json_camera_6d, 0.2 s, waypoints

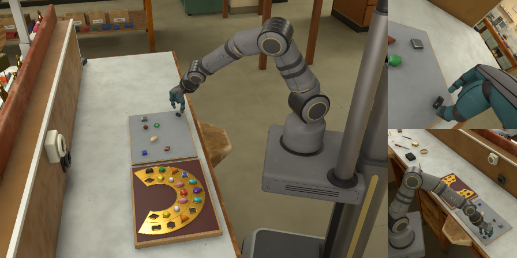R -61 -79 1470, 3 82 58, -66 -42 62, 19, tips 13 18 105, 12 61 106, 6 37 62. Base. Camera 808, -3 -82 -57
{"arm": {"position": [-0.061, -0.079, 1.470], "rotation": [-0.747, 0.398, -0.533, -0.665, -0.416, 0.621], "gripper": 0.019, "thumb": [0.013, 0.018, 0.105], "index": [0.012, 0.061, 0.106], "middle": [0.006, 0.037, 0.062]}, "base": [0.000, 0.000, 0.000]}

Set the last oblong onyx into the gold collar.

{"arm": {"position": [-0.060, -0.073, 1.473], "rotation": [-0.747, 0.398, -0.533, -0.664, -0.416, 0.621], "gripper": 0.019, "thumb": [0.013, 0.018, 0.105], "index": [0.012, 0.061, 0.106], "middle": [0.006, 0.037, 0.063]}, "base": [0.000, 0.000, 0.000]}
